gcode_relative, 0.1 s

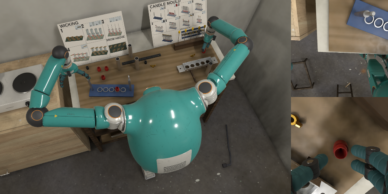R 497 -478 924, 1 1 -100, 69 -73 0, 31, tips 0 -25 145, 12 24 147, -12 23 147. L 336 397 1124, 0 0 -100, 0 -100 0, 126, tips 0 75 145, 12 -74 147, -12 -74 147. Base. Camera -428 188 2193, 46 -11 -88, -27 -96 -2

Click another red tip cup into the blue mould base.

T1 G91 G1 X0.3 Y-0.1 Z-5.3 A0.0 B0.0 C0.0 S31.2
